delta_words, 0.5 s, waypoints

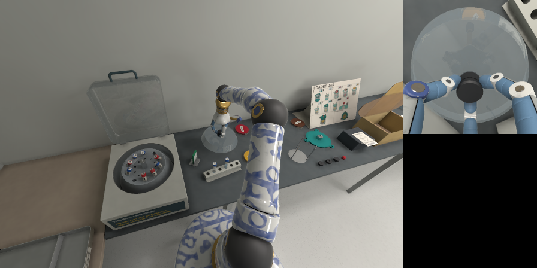R 106 638 645, 1 100 -1, -76 1 -65, 26, tips 0 -21 146, 18 12 146, -16 11 146. Base. Camera 770, 0 71 70, 100 0 0

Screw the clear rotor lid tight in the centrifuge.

R left 12 up 19 near 7 ccw 4 close 15t500533480i463476470m534478471 B500500500
